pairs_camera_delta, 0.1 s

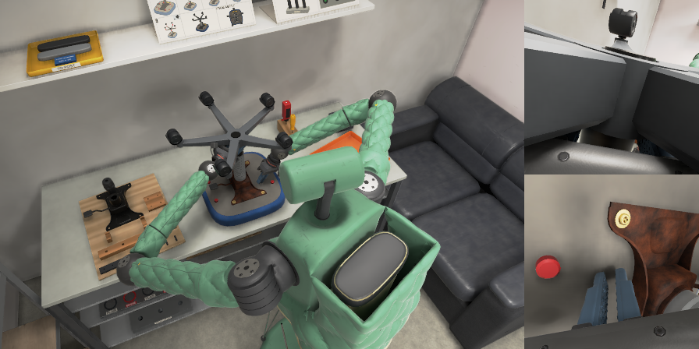R -9 32 1850, -45 70 55, -64 17 -75, 11. L -104 -149 1679, 61 -64 47, 79 44 -44, 49. Base. Camera 2251, -3 -67 -74

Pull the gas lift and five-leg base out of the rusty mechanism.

R: position x=+0 y=+5 z=+5 rotation rx=+0.0 ry=-0.1 rz=+0.1 grip=+1 | L: position x=+0 y=-7 z=-7 rotation rx=-0.3 ry=-2.0 rz=-1.5 grip=-10
